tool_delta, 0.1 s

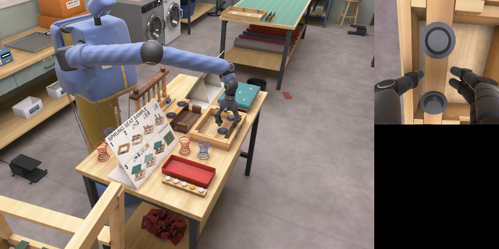R 239 1067 1488, -1 100 0, -90 -1 43, 60, tips 0 -41 176, 15 41 178, -15 41 178. Base. Camera 1992, 0 58 81, 100 0 0

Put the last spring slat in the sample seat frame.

R500515478500500500506t500495501i500501500m500501500 B500500500
